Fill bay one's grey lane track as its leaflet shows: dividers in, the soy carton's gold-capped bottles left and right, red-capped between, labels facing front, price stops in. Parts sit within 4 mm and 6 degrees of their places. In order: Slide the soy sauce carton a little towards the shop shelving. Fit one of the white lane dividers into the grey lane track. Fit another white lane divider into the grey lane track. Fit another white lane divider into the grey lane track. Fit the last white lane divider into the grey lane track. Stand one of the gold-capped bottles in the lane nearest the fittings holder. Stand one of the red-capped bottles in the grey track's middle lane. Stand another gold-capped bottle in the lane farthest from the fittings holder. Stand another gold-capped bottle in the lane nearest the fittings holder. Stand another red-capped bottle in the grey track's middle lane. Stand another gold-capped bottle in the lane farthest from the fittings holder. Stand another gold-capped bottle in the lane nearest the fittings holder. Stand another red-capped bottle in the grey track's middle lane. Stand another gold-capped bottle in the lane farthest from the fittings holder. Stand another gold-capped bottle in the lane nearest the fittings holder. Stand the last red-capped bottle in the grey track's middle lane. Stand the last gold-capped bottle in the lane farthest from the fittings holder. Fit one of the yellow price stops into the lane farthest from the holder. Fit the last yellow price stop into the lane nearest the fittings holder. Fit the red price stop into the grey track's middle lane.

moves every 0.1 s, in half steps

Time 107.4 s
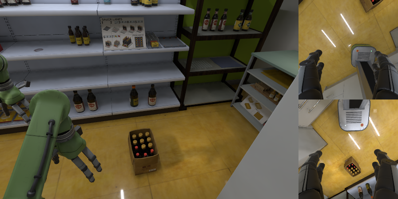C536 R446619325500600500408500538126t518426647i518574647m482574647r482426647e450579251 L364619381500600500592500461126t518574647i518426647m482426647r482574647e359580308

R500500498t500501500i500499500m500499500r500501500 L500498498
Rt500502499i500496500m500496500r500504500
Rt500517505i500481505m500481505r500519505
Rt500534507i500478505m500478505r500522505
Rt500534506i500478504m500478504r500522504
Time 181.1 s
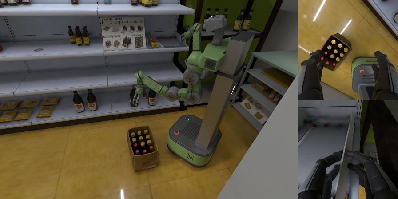C536 R594625707468563571592504538000t518485648i518501643m482504643r482488647e624654630 L485719546500600500561500579126t519574647i518426647m482426647r482574647e552677515

Rt500507498m500491495r500510496
Rt500513495i500495496m500490495r500511495
hold
hold
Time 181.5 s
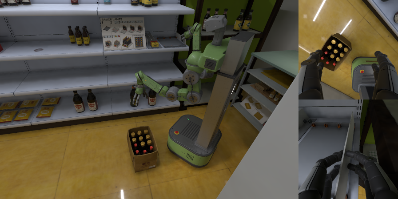C536 R594625708469563571592504538000t518487648i518502643m482504642r482489647e624654630 L485719546500600500561500579126t519574647i518426647m482426647r482574647e552677515

R503492501t500505498i500502500m500498501r500502500
R502482499t500507497i500502500m500497501r500503499
R502474499t500509496m500496502r500504499
R504470498t501510495i500498499m500494500r500506498
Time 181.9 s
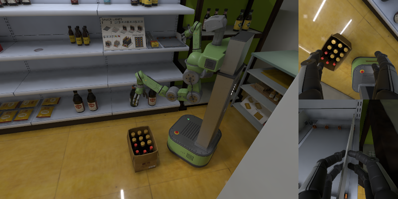C536 R594621708469564571593504538000t518491646i518507644m482504645r482488648e624651630 L485719546500600500561500579126t519574647i518426647m482426647r482574647e552677515

R506476495504500503500t501509495i500494498m500492498r500508497
R510488493505500506500i500489496m500491495r500510495
R513502494506502508500
R511510495504502509500
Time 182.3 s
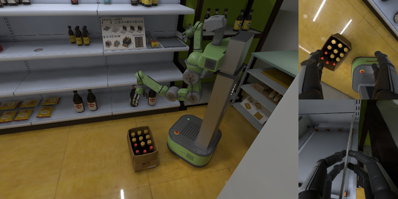C536 R596620707467560573593506537000t519491646i518507645m482503645r482488647e625651631 L485719546500600500561500579126t519574647i518426647m482426647r482574647e552677515

R507508496503502505500
hold
hold
hold
hold
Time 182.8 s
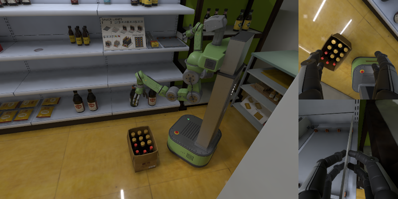C536 R596621707466559573593508537000t519491646i518506645m482503645r482488647e626654630 L485719546500600500561500579126t519574647i518426647m482426647r482574647e552677515

hold
hold
R500496496
hold
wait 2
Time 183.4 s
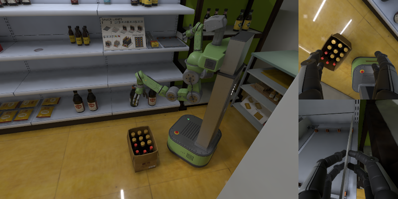C536 R596621707466559573593508537000t519491646i518506645m482503645r482488647e626654630 L485719546500600500561500579126t519574647i518426647m482426647r482574647e552677515

R507500501499500498500
R511504504496500497500
R508508503495500498500
R503512501493500499500
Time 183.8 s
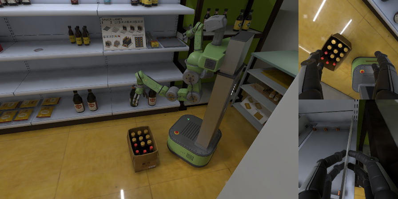C536 R597622707467561572593507537000t519491646i518506645m482503645r482488647e626653630 L485719546500600500561500579126t519574647i518426647m482426647r482574647e552677515

R498512501
R495510503499502498500t499499502i500495498m500499498r500503500
R493506504t498498502i500492496m500498496r500505499
R495502503499502498500t497498503i500489495m500498496r500507499
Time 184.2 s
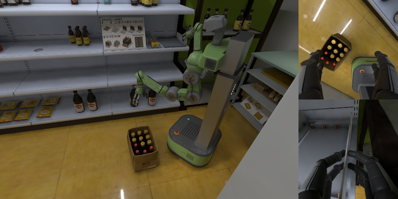C536 R596624708468563571593507536000t518488648i518505644m482505644r482488647e625653630 L485719546500600500561500579126t519574647i518426647m482426647r482574647e552677515

R499500503499502498500t498502501i500488494m500495495r500509498
R500500500t499506498i500489495m500493496r500510497
Rt502511494i500492496m500490496r500510496
hold
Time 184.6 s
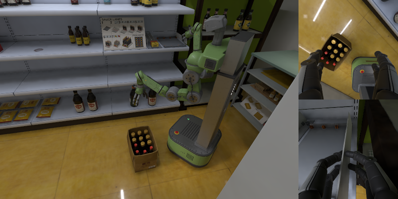C536 R596625708469563571593507535000t517486649i518500642m482505642r482490648e625653630 L485719546500600500561500579126t519574647i518426647m482426647r482574647e552677515

hold
Rt502507497i500504502m500496501r500501498
R502498499502500499500t502511495i500506502m500495501r500501497
Rt502514494i500507503m500493501r500503497
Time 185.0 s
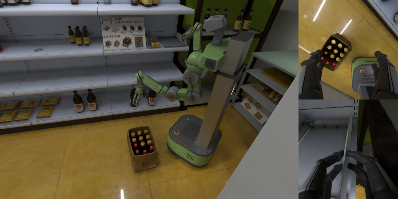C536 R596624708469563571593506535000t519489647i518505644m482504644r482487647e625653630 L485719546500600500561500579126t519574647i518426647m482426647r482574647e552677515

R500498500t501514493m500492500r500506496
R499490498t499510495i500496499m500492498r500510496
R501480497t498505498i500487496m500492495r500513496
R502472495
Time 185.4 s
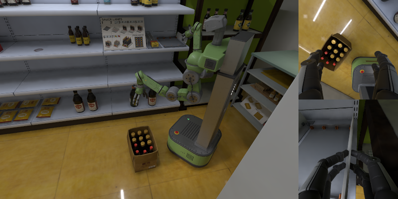C536 R596623709469563571594506535000t519495644i518511646m482503646r482487646e625652631 L485719546500600500561500579126t519574647i518426647m482426647r482574647e552677515

R502470495501500502500
R498484492502502508500
R497498490503504514500t499494502m500498496r500503500
R497508490501504515500t499491503m500500497r500504500
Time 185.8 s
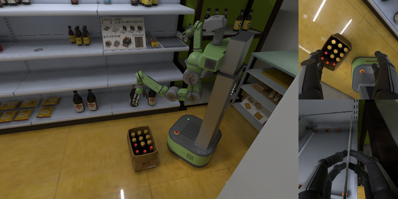C536 R595620708468562572594509534000t519493645i518509647m482504645r482489647e625651631 L485719546500600500561500579126t519574647i518426647m482426647r482574647e552677515

R497506490502504513500t499489504m500500497r500506500
R499504494t500495502i500492497m500496496r500508499
R498500496t500502499i500492496m500492495r500508497
Rt501507497i500491496m500488495
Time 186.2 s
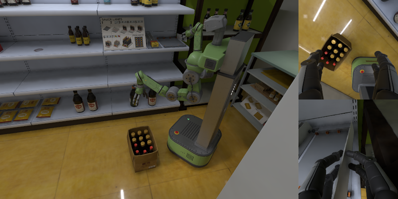C536 R595621706465559573594515532003t518482650i518502644m482507643r482491648e625654630 L485719546500600500561500579126t519574647i518426647m482426647r482574647e552677515

hold
R501498497
Rt500509497m500495500r500500498
Rt500513496m500493500r500501497
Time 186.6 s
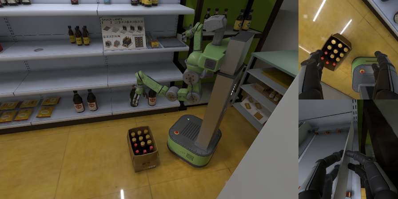C536 R595621706466559573594515532000t519486648i518501644m482505643r482489648e625654630 L485719546500600500561500579126t519574647i518426647m482426647r482574647e552677515

Rt500516494m500492500
R499498498t500518493m500491498r500506496
R494498496t500519491m500491496r500510496
R487496496t500520489m500493494r500515495
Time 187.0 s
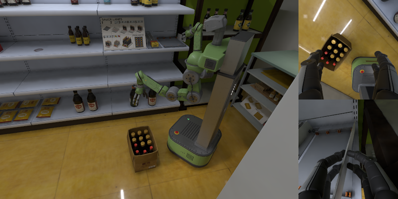C536 R594621706465559573593515532000t519490647i518504645m482502645r482486647e625654630 L485719546500600500561500579126t519574647i518426647m482426647r482574647e552677515

R481496494
R479496495
R482502496498498501500t499498500m500499498r500504500
R487510497496498500500t499497500m500497497r500505500
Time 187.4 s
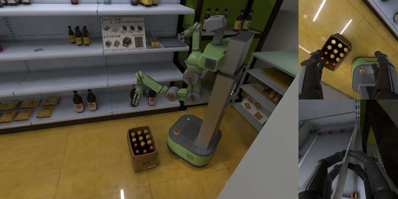C536 R590621706466559573594515531000t519492646i518506645m482505644r482489647e622654630 L485719546500600500561500579126t519574647i518426647m482426647r482574647e552677515

R496514502494496501500t499496501m500494496
R504512504495494503500t499498500m500490495r500507499
R512508505496492504500t500501500m500488495r500508498
R515500504498490505500t501504499m500487494r500509496
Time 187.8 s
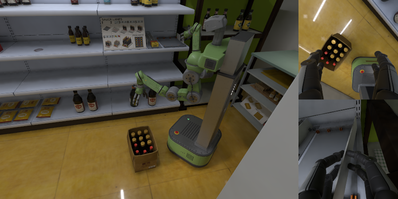C536 R591624707464561570593517532000t518487647i518503645m482504643r482489648e624654631 L485719547500600500561500579126t519574647i518426647m482426647r482574647e552677515

R516498505501488506500
R516498505501490506500
R513498504501492506500t500506498m500499500r500503497
R510500502500494504500t500508497r500505496
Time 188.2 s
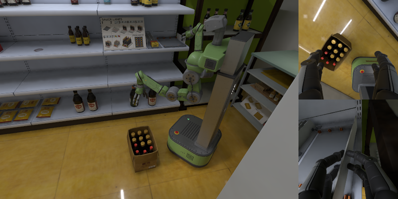C536 R594623708458560568590521538000t518487648i518503645m482503643r482488648e628655633 L485719546500600500561500579126t519574647i518426647m482426647r482574647e552677515

R505500502t500511496m500498500
Rt501513495m500497500r500509495
Rt501515494m500495499r500511495
Rt501516493m500494498r500513495
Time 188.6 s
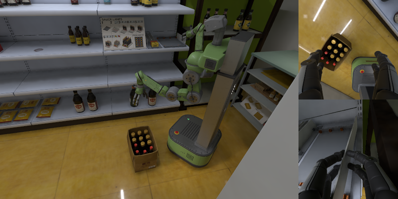C536 R594623708456559567589522539000t519489647i518504645m482504644r482488646e629655633 L485719546500600500561500579126t519574647i518426647m482426647r482574647e552677515

hold
hold
R500490500t499501499m500498498r500502500
R500480500m500496497r500503501
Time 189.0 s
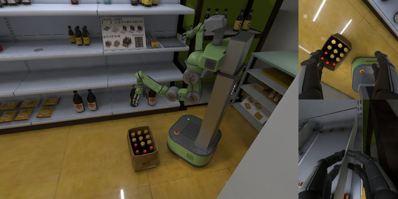C536 R594623708456559567589522539000t519489647i518504645m482505644r482489647e629655634 L485719546500600500561500579126t519574647i518426647m482426647r482574647e552677515

R501470497t499502498m500494496r500505500
R502466495503498501500t499505497m500493496r500507499
R501480493506494499500t500508496m500491495r500509497
R503496492511492495500t501512495m500490496r500511495
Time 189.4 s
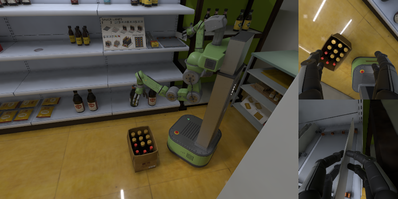C536 R594618708455559568589521541000t518487647i518502644m482503642r482488648e629651635 L485719546500600500561500579126t519574647i518426647m482426647r482574647e552677515

R502508490513494494500
R501510493511494495500
R500508496t500504499m500499500r500503498
Rt500506499m500499501r500504497
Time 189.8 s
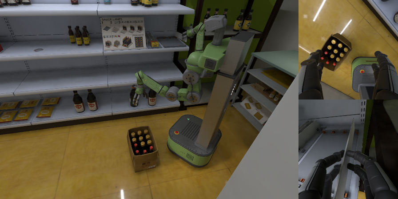C536 R595619707455556569588515545000t518488647i518503645m482503643r482488648e629655633 L485719546500600500561500579126t519574647i518426647m482426647r482574647e552677515

Rt500509499r500507496
Rt500512497r500509495
Rt500515495m500496499r500511495
Rt500515493m500494497r500512495
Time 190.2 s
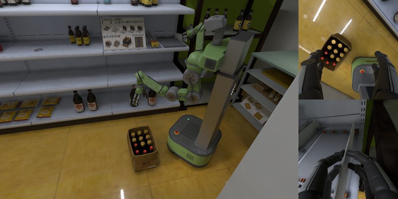C536 R594620707455556569588515546000t518489648i518504645m482505645r482489646e629655633 L485719546500600500561500579126t519574647i518426647m482426647r482574647e552677515

hold
hold
R508498498503500501500
R514496497507500501500
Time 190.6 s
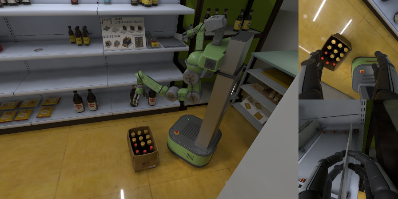C536 R595620707455555570588515546000t518491648i518505646m482505644r482490646e629655633 L485719546500600500561500579126t519574647i518426647m482426647r482574647e552677515

R521498498507500501500
R521500498507500501500
R521506501503500501500
R514512502497500504500
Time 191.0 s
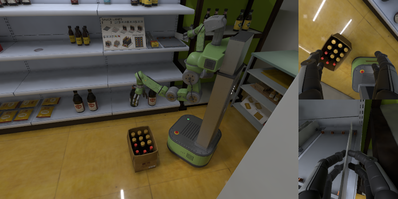C536 R597620707456553572588511546000t518491648i518506646m482505644r482490646e630658632 L484719546500600500561500579126t519574647i518426647m482426647r482574647e552677515

R506512504496502504500
R498510505497502504500
R491508504499504503500
R487504502501504502500
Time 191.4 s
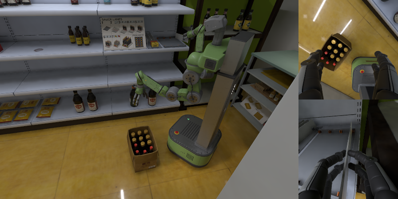C536 R597622707459554573590511542000t518491648i518506646m482506644r482490646e629658631 L485719546500600500562500579126t519574647i518426647m482426647r482574647e552677515

R488500499501504502500
R490498498
hold
hold
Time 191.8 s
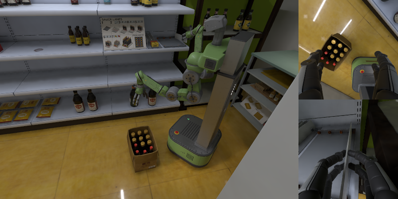C536 R595622708461554574591512540000t518491648i518506646m482506644r482490646e627659631 L485719547500600500562500579126t519574647i518426647m482426647r482574647e552677515

hold
hold
hold
R500488496
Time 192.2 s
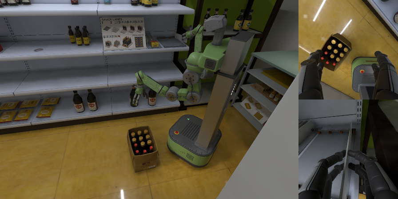C536 R595622708460554574591512540000t518491648i518506646m482506644r482490646e627659631 L485719546500600500561500579126t519574647i518426647m482426647r482574647e552677515

R500480496
R502472495
R502470495502502499500
R503480492505506497500
